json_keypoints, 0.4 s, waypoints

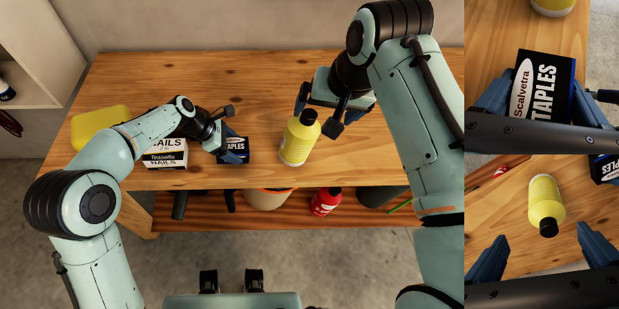R 346 -200 1190, 33 -9 -94, 25 97 0, 94. L 408 -23 964, 0 -64 -76, -100 -1 0, 73. Camera 25 -1 1540, 53 -1 -85, -2 -100 0
{"right": {"points": [305.8, -189.7, 1303.0, 331.3, -255.4, 1190.4, 360.3, -145.3, 1190.3]}, "left": {"points": [407.3, 54.6, 1056.0, 361.1, -23.1, 964.2, 454.5, -22.4, 964.2]}}

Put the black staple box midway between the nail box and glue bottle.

{"right": {"points": [305.9, -189.8, 1303.0, 331.3, -255.5, 1190.4, 360.3, -145.4, 1190.3]}, "left": {"points": [404.3, 60.2, 1041.7, 360.6, -17.1, 949.9, 448.2, -17.2, 950.0]}}
